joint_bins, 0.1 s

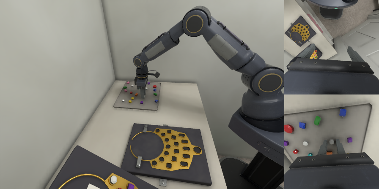R joints 53 37 -19 73 4 54 -17, 278 -679 23, 0 1 -100, 77 63 0, 28. L joints -42 24 5 55 -17 115 42, 376 31 467, 0 0 -100, 0 100 0, 110. Torso joints 505. Base. Camera 722 -117 518, -50 -65 -57, -77 64 -5

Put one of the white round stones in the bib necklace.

128 128 128 128 128 128 128 0 128 128 128 128 128 128 128 255 128 128 128 128
